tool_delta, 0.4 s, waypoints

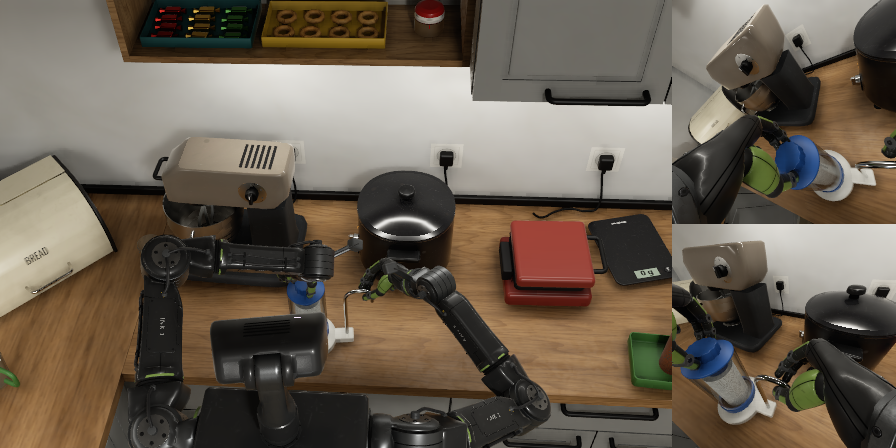R 6 1463 1127, -64 77 -4, -6 -1 100, 10, tips 15 34 125, 23 59 125, 7 59 125, -10 40 67, -21 39 60. L -136 1420 1116, -2 100 1, 52 2 -85, 39, tips 15 -20 124, 24 -75 125, 6 -72 125, -10 -42 56, -22 -42 51. Camera 1637, -3 74 67, 100 4 0

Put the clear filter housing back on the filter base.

R500500500500500500499t501501499i500500500m500500500r500500500l500500500 L503500502500500502486t502471492i497518496m501512496r500499500l501501500
